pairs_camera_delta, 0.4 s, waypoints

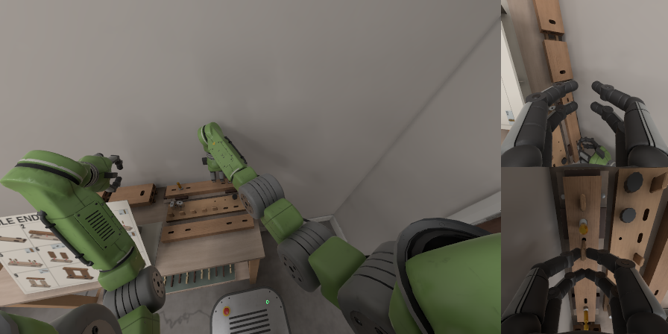R -154 51 799, -4 67 74, 17 74 -65, 2, tips 19 -10 146, 18 8 146, -18 6 146, -18 -5 146. L -435 18 524, -35 0 94, 7 -100 3, 19, tips 19 18 146, 18 -18 146, -18 -18 146, -18 18 146. Base. Camera 1587, 0 -66 -75

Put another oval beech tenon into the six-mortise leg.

R: position x=+0 y=+6 z=+7 rotation rx=+0.5 ry=+0.2 rz=+0.0 grip=-2 thumb thumb_x=+0 thumb_y=+14 thumb_z=-6 index index_x=+0 index_y=-19 index_z=-9 middle middle_x=+0 middle_y=-18 middle_z=-10 ring ring_x=+0 ring_y=+19 ring_z=-10 | L: position x=-1 y=+0 z=+0 rotation rx=-0.2 ry=+0.2 rz=+0.4 index index_x=+0 index_y=+0 index_z=+0 middle middle_x=+0 middle_y=+0 middle_z=+0 ring ring_x=+0 ring_y=+0 ring_z=+0 | base forward=+0 left=+0 turn_left=+0.0
